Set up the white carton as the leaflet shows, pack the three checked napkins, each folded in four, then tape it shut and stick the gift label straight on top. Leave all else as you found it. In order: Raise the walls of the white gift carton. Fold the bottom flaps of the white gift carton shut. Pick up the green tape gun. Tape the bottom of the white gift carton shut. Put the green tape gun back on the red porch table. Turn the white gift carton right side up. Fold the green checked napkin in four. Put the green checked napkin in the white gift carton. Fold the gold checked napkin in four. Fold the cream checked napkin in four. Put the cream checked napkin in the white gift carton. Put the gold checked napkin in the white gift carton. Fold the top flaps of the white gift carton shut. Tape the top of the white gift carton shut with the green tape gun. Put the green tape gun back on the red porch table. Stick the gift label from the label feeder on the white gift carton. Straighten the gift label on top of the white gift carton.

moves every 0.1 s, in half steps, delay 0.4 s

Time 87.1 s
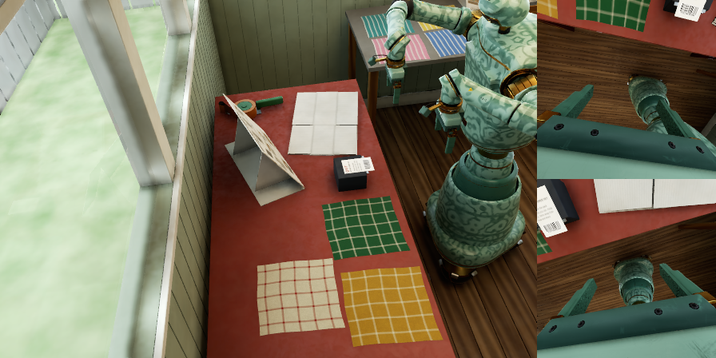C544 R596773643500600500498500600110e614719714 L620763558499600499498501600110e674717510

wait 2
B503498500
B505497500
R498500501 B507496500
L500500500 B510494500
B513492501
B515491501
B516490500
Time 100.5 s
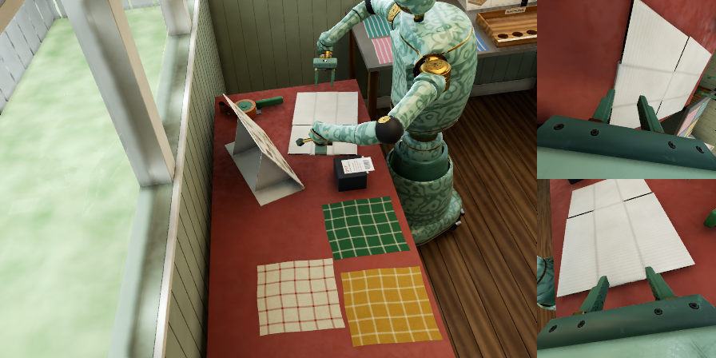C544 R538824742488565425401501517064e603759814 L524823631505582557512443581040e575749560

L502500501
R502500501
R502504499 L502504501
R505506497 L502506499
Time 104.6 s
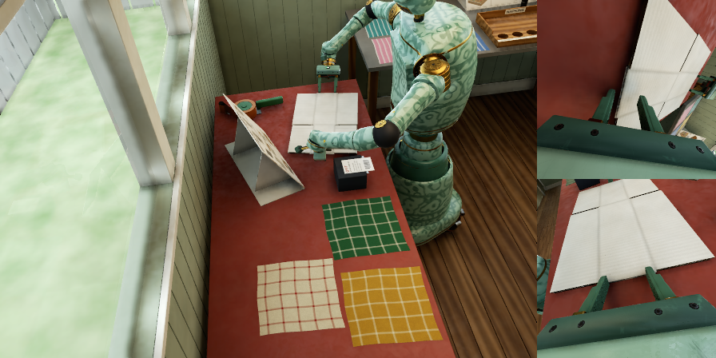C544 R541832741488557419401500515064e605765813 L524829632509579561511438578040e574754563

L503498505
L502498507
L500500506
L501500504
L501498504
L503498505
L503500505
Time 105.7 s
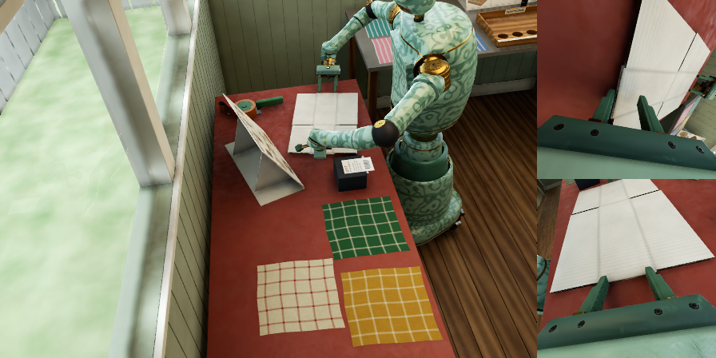C544 R541832741488557419401500515064e605765813 L524829634509579561511438578040e573754563

L501498498
R501500498
hold
hold
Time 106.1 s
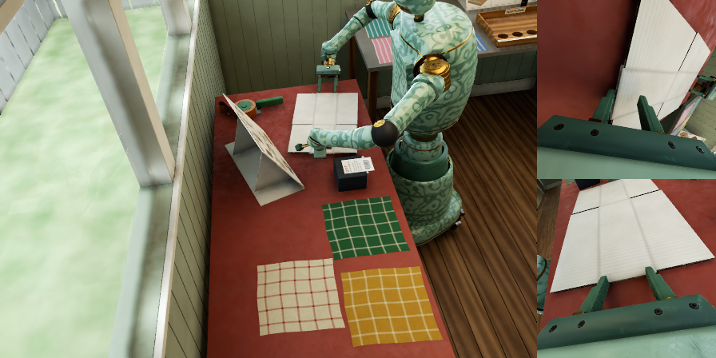C544 R541832741488558419401500515064e605765813 L524829635509579561511439578040e573754564

hold
hold
hold
L501498502
L501494504
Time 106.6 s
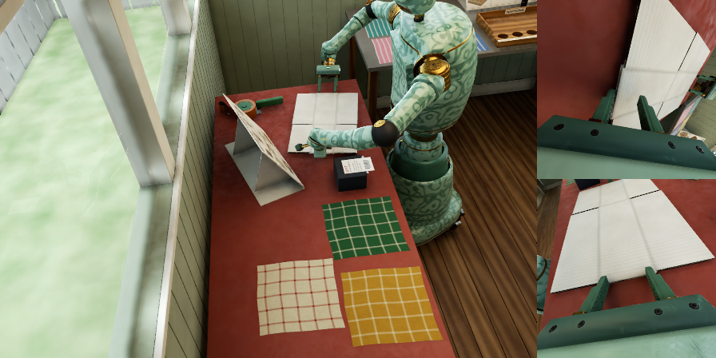C544 R541832741488557419401500515064e605765813 L524829635509579561511438578040e573754564

L501490504
L503488505
L503486505
L501486504
L501486504
L501486504
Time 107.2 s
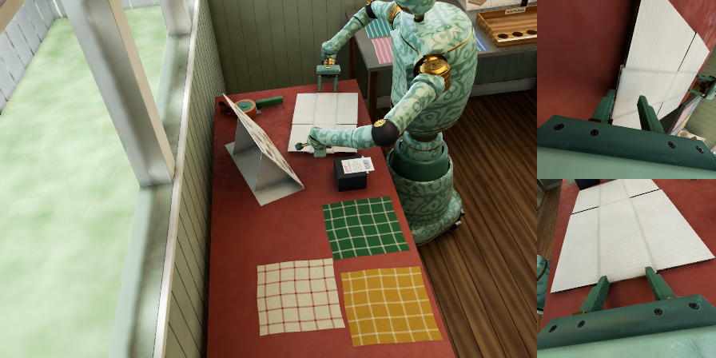C544 R541832741488557419401500515064e605765813 L524828635508579561511439578040e573754564

L501488504
L501488504
L503486505
L503486505
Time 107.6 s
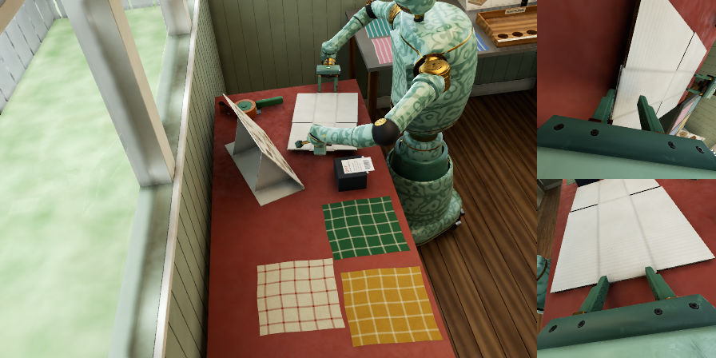C544 R541832742488557419401500515064e605765813 L524825635508579561511439578040e573753563

L501488504
L501488504
L501486504
L501486504
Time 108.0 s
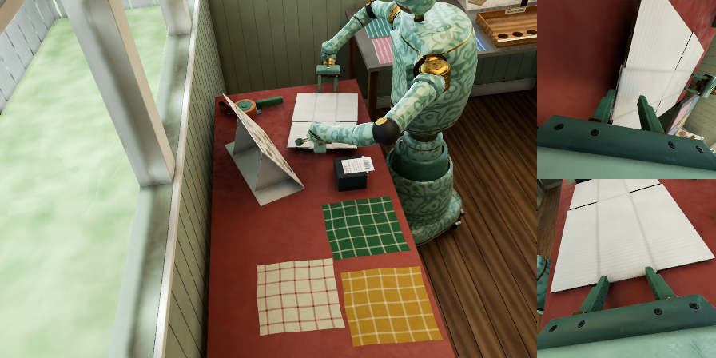C544 R541832742488557419401500515064e605765813 L524823636508579561511439578040e573751563

L503488505
L503488505
L501486504
L501486504
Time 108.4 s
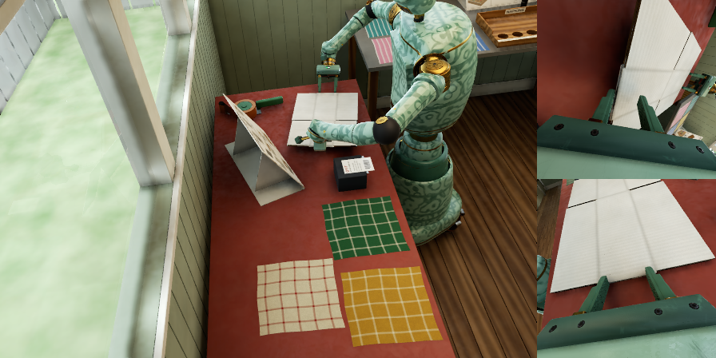C544 R541832742488557419401500515064e605765813 L524820636508579561511439578040e573750562

L501488504
L501488504
L501488504
L503488505
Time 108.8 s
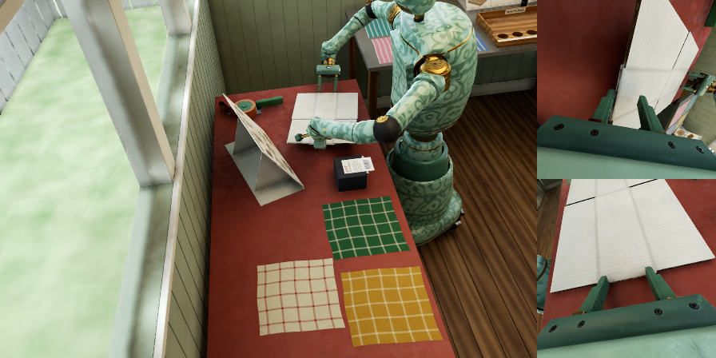C544 R541832742488558419401500515064e605765813 L524818637508579561511439578040e574749562

L503488505
L501488504
L501490504
L502490507
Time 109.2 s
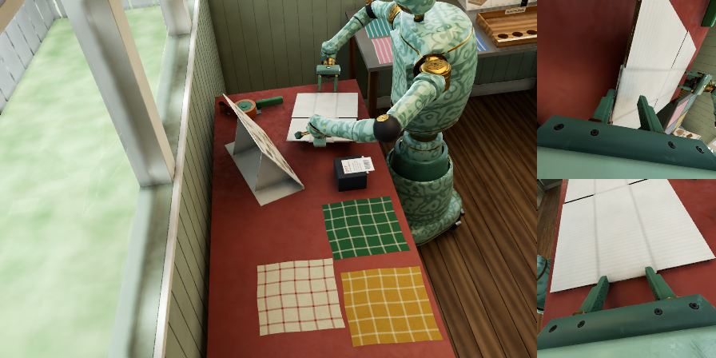C544 R541832742488558419401500515064e605765813 L524815637508579561511439578040e574748562

L502488507
L501488504
L501488504
L503490505
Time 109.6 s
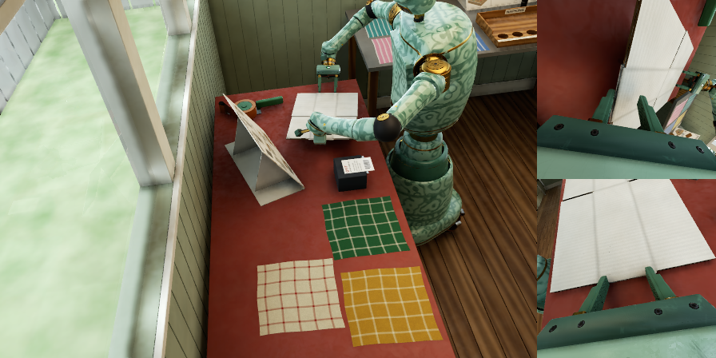C544 R541832742488558419401500514064e605765813 L525813638508579561511439578040e574747562

L503490505
L500490506
L500488506
L502488507
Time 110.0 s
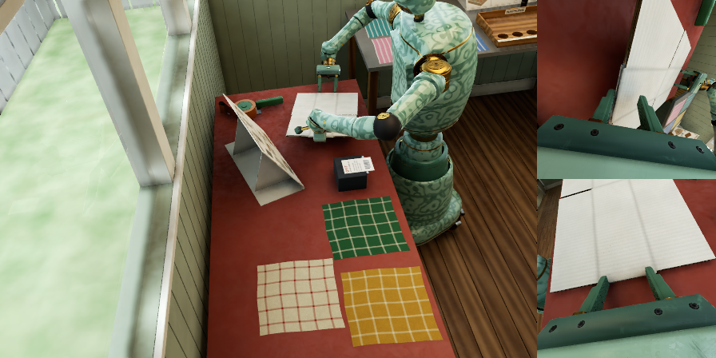C544 R541832742488558419401500515064e605765813 L525811639508579561511439578040e574746562

L503490505
L503490505
L500490506
L500490506
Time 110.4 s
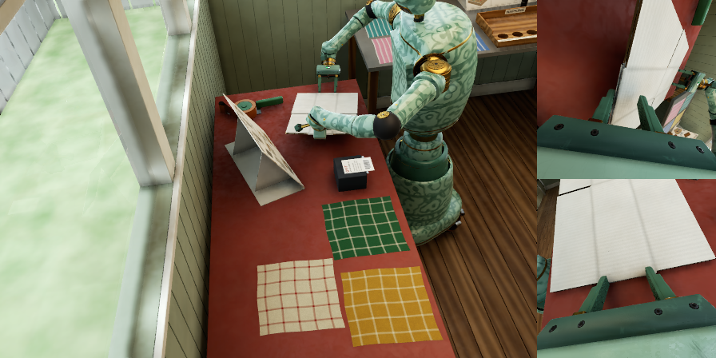C544 R541832742488557419401500514064e605765813 L525808640508579561511439578040e573745562

L503490505
L503490505
L502490507e495488505
L502488507
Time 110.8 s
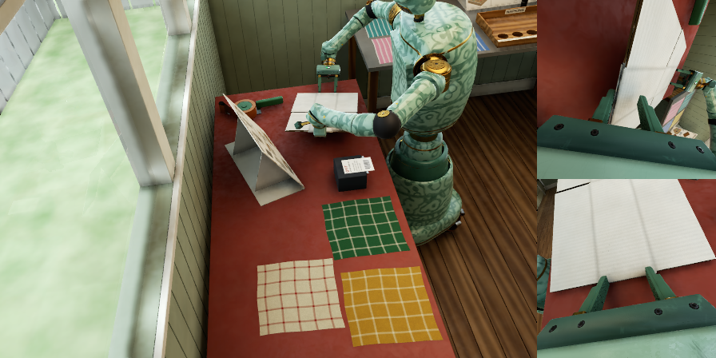C544 R541832742488558419401500515064e605765813 L525806642508579561511439578040e573744562

L502490507
L502490507
L502490509
L502490509
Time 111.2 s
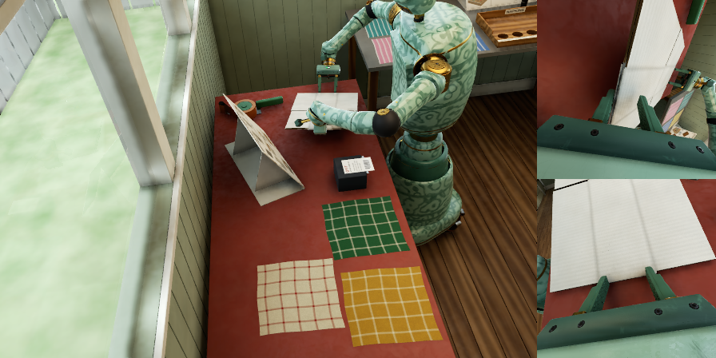C544 R541832742488557419401500515064e605765813 L525804643508579561511439578040e573742562

L502490509
L500490506
hold
hold
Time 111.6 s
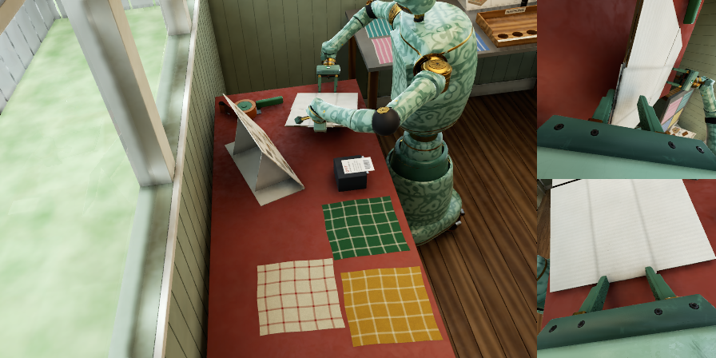C544 R541832742488557419401500515064e605765813 L526802644508579561511439578040e572741563

hold
L501498502500500500510
L502498507502502501500
L503498511502502501514
L503498513502500499500
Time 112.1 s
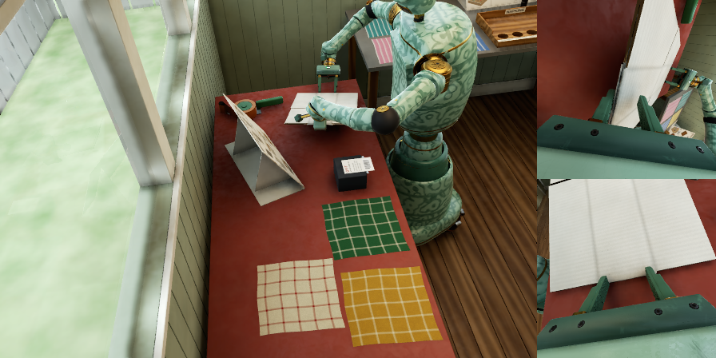C544 R541832742488557419401500515064e605765813 L526801645508579561511438578040e572740563

L503498513
L503500513502500501510
L504498514502500501500
L504498514502500499510
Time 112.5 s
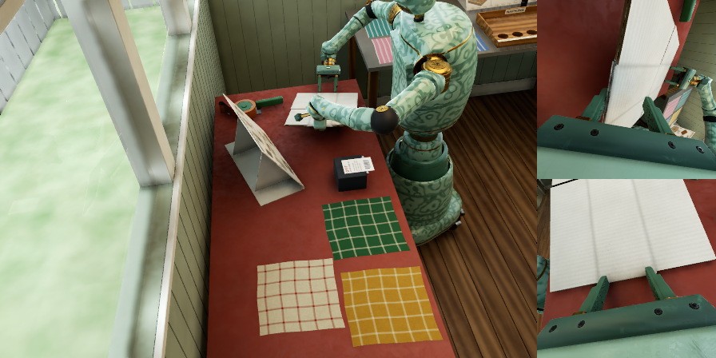C544 R541832741488557419401500515064e605765813 L526800647509578561512438577060e571740563

L503498513
L503498511
L503498513502500501507
L503500513504500499500
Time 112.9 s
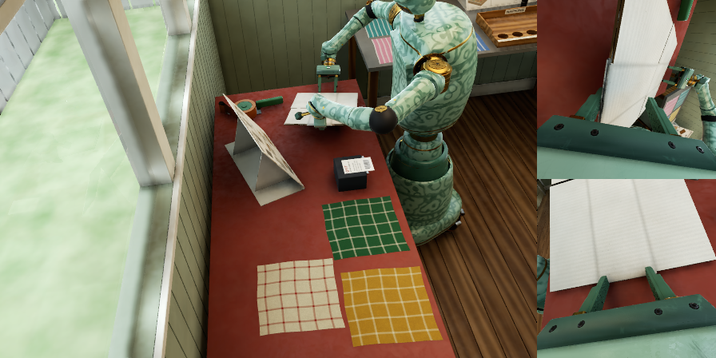C544 R541832741488557419401500515064e605765813 L526800649509577563512437577080e571741564

L501500511504500499507
L501498511
L503498513502500501507
L503498513504500499500
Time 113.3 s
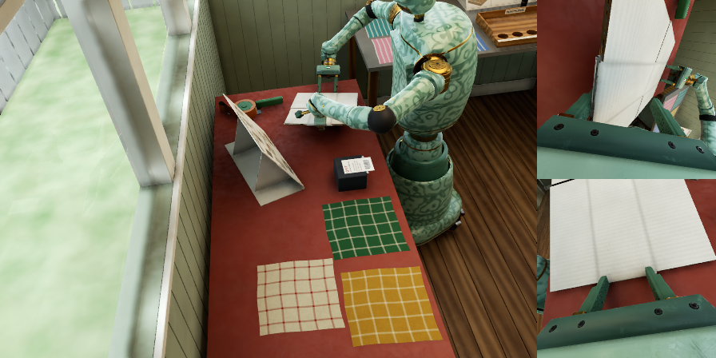C544 R541832741488557419401500515064e605765813 L527800652510577564512436576088e570741565

L503498513504500499507
R500500500 L501500496500500500500
hold
hold
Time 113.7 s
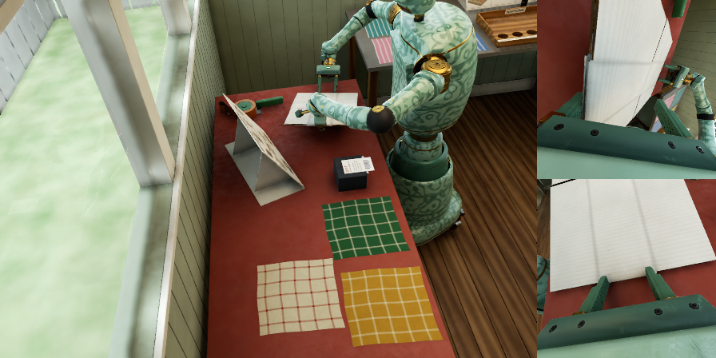C544 R541832742488557419401500515064e605765813 L527800654510575565511434574102e569742566

hold
hold
hold
L501500502502498501500
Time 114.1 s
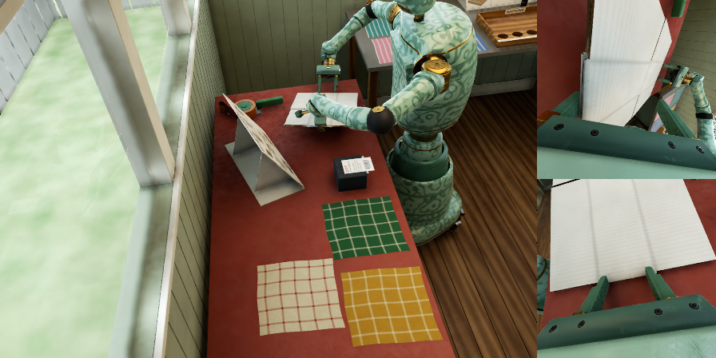C544 R541832742488557419401500515064e605765813 L527800654510575566511434574110e569742566

L500500506
L501500511502500499500
L503502513
L503504511502500501500
L503502511
L502502509502500501500
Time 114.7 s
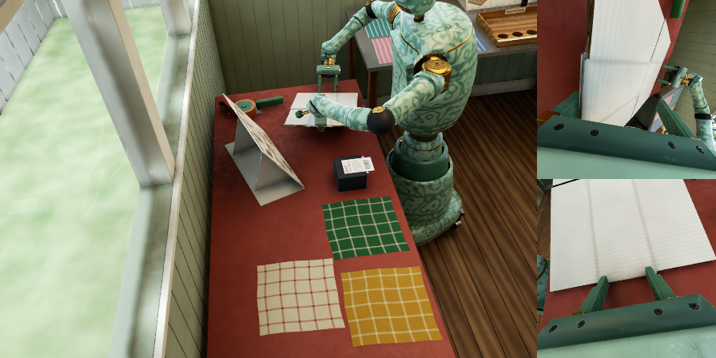C544 R541832742488557419401500515064e605765813 L527800655510574566511433573110e569742566

L501502511
L501504511502498499500
L503506511
L502508507
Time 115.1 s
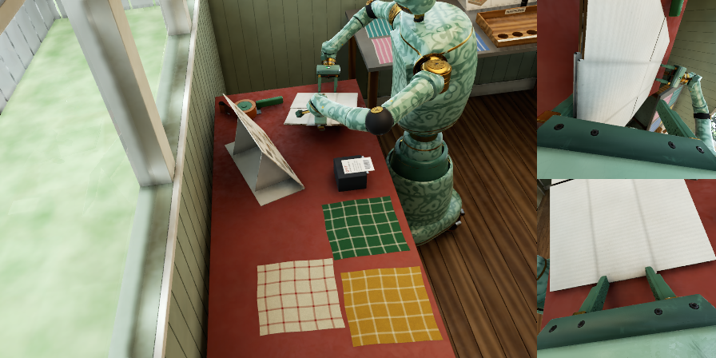C544 R541832742488557419401500515064e605765813 L527800657510573567511432573110e568743567

L502508509
L502508509
L502508507
L502506507
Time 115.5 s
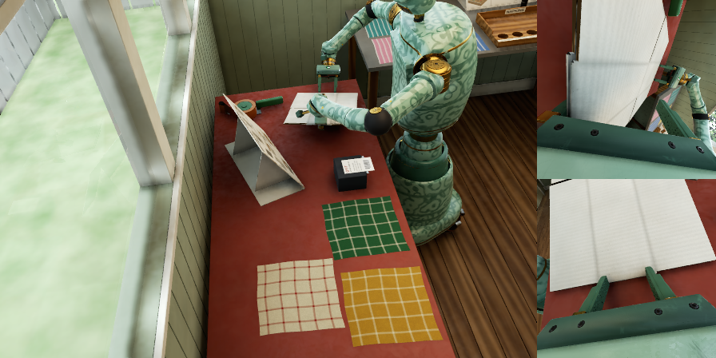C544 R541832742488557419401500515064e605765813 L528802659510572568510431572110e568744568

L502506507
L502506507
L502504507
hold
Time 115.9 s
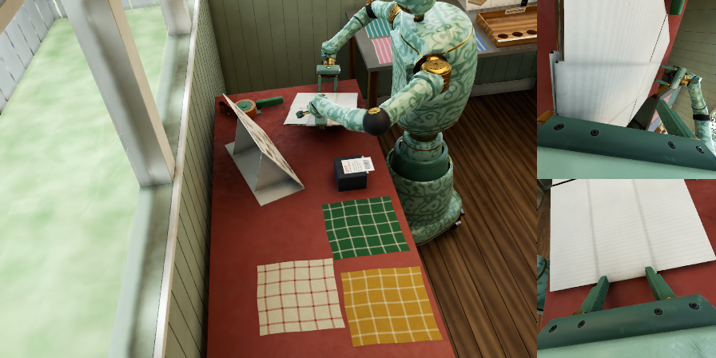C544 R541832742488557419401500515064e605765813 L528804661510572568510431572110e567745569

hold
L502500507
L502502509
L503502511
L503502511
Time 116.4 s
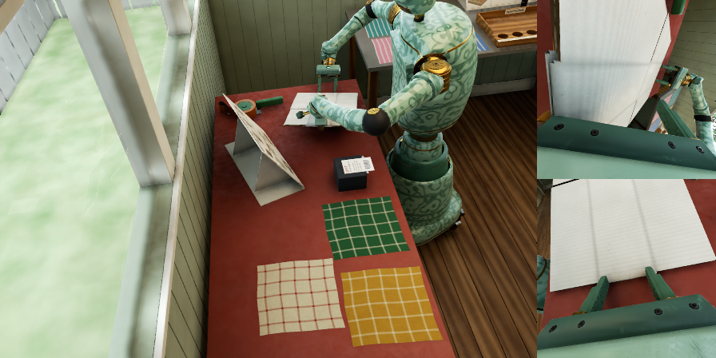C544 R541832742488558419401500515064e605765813 L528805661510573568510431572110e566746569

L503502511502500501500
L503502513
L502502515
L504502516
L504502516
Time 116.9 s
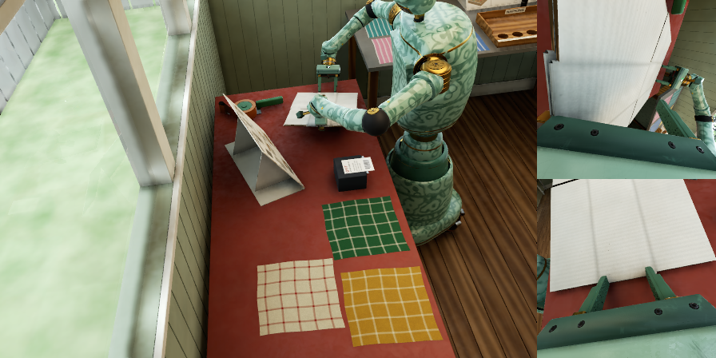C544 R541832742488558419401500515064e605764813 L528805661510573568510432572110e566746570

L504504516
L503504518
L505504518
L505504520
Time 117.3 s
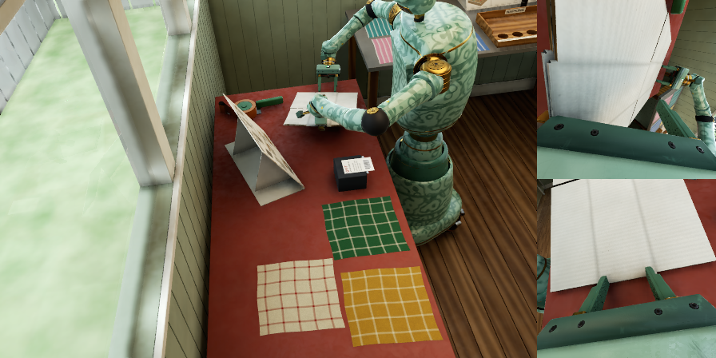C544 R541832743488558419401500515064e605764813 L528805662510573568511432572110e566746570

L505504520
L505504520
L505504520
L504504516
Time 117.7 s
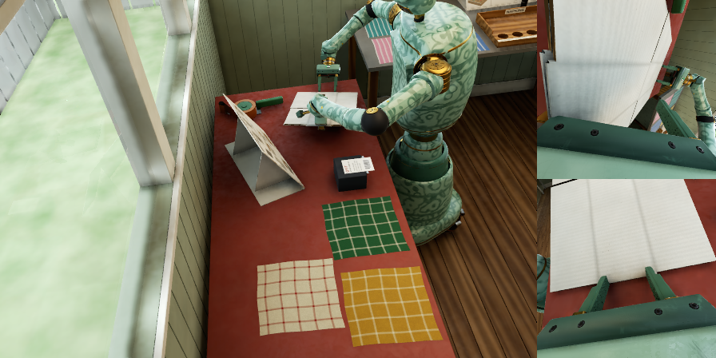C544 R541832743488558420401500515064e605764813 L528805662510573567511432572110e565746570

hold
hold
hold
hold
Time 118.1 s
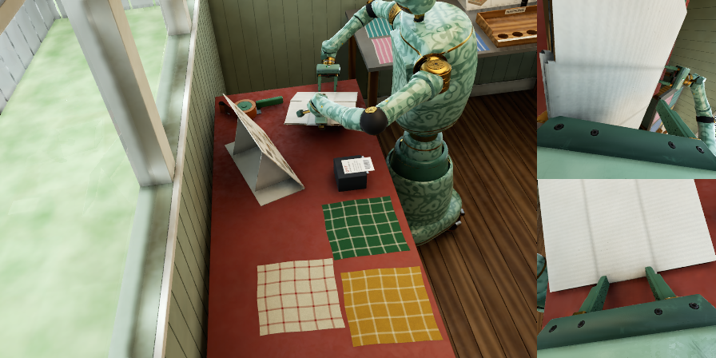C544 R541832743488558420401500515064e605764813 L528806664510573567511432572110e565746571

L502496509
L501494511
L501490511
L501490511
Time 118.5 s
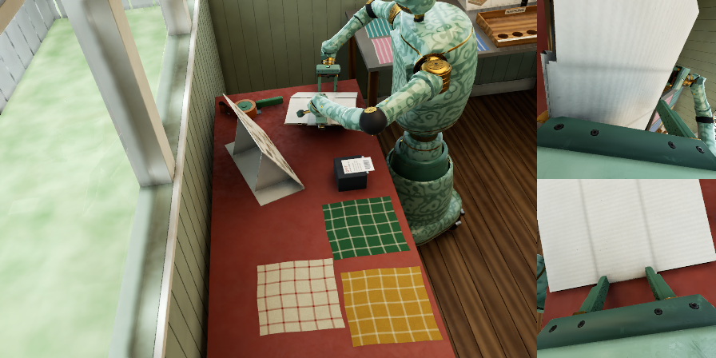C544 R541832743488558419401500515064e605764813 L528806665510573568510432572110e564746572

L503490511
L503490513
L503492513
L503492513
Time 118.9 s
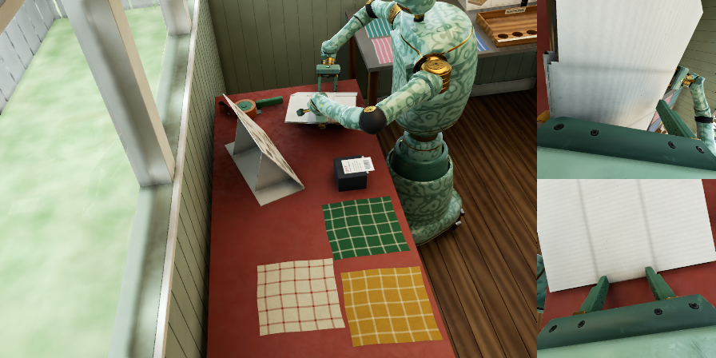C544 R541832742488558419401500515064e605764813 L529805666510573568510432572110e564746572

L503492513
L502492515
L502492515
L502492515
